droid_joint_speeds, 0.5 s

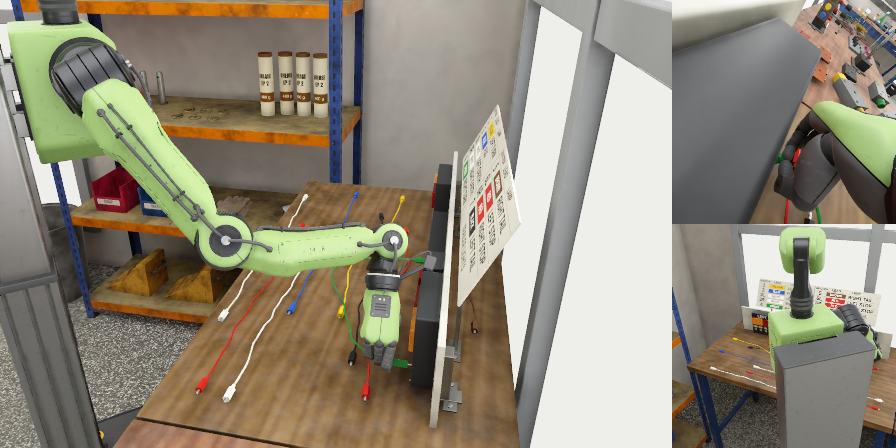R joints 23 34 63 -102 113, 432 -529 38, 6 3 -100, -65 -76 -7, 0, tips 17 40 106, 19 55 108, 7 45 63, -10 43 56. Torso joints 773. Base. Camera -30 -1160 697, 44 78 -44, 87 -49 0

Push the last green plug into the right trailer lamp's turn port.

[0.03, 0.00, -0.05, 0.03, -0.01, 1.00, 0.002, 0.006, -0.004, 0.002, -0.007, -0.004, 0.000, 0.000, 0.000, 0.000, 0.000, 0.000, 0.000, 0.000, 0.000, 0.000]
